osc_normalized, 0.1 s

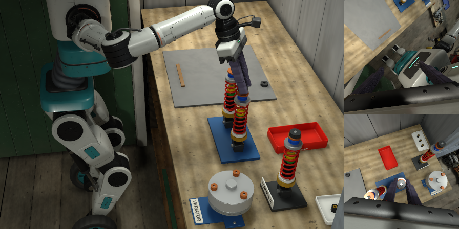R 505 -525 266, 29 -18 -94, -53 -85 0, 29. L 276 92 466, -28 -31 -91, -51 -76 42, 128. Base. Camera 76 -1685 1124, 14 77 -62, 98 -18 -1

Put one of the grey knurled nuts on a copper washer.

[0.000, 0.000, 0.000, 0.000, 0.000, 0.000, 0.35, 0.000, 0.000, 0.000, 0.000, 0.000, 0.000, -1.00, 0.000, 0.000, 0.000]
